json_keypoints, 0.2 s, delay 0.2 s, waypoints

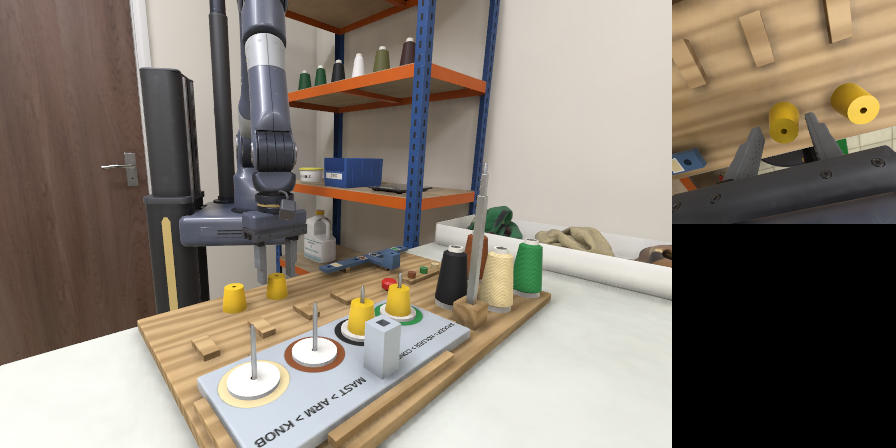R 118 -341 64, 0 1 -100, -83 -55 -1, 50. Base. Camera 150 -935 284, 13 97 -21, 99 -13 2
{"arm": {"points": [117.7, -341.4, 183.5, 147.2, -321.1, 63.7, 88.6, -360.0, 63.4]}, "base": [0.0, 0.0, 0.000]}

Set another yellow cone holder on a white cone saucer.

{"arm": {"points": [120.2, -341.0, 170.8, 148.2, -321.2, 50.5, 89.6, -360.1, 51.0]}, "base": [0.8, -0.4, 0.000]}
